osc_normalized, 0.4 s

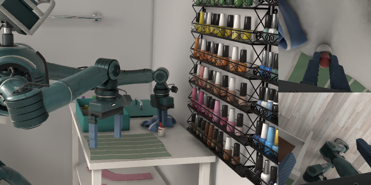R 319 -337 868, 0 0 -100, -70 -71 0, 110. L 642 183 758, 7 2 -100, 34 -94 0, 18. Base. Camera 129 -1584 1273, 22 95 -20, 98 -22 2

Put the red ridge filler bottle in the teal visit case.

[0.000, 0.000, 0.000, 0.000, 0.000, 0.000, -1.00, -0.067, 0.125, 0.416, 0.001, -0.003, 0.020, 0.88, 0.000, 0.000, 0.000]
